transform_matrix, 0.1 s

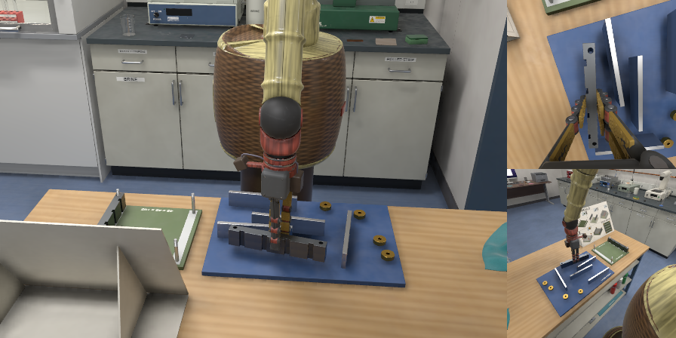R 167 -613 64, 0 1 -100, -1 100 1, 20. Base. Camera 407 -1542 749, -27 84 -48, 95 30 0
matrix: -1.000 -0.013 -0.002 0.167 -0.013 1.000 0.005 -0.613 0.002 0.005 -1.000 0.064; gripper: 0.020
base: 0.000 0.000 0.000

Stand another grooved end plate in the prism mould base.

matrix: -0.999 0.048 0.005 0.159 0.048 0.999 0.002 -0.613 -0.005 0.002 -1.000 0.113; gripper: 0.000
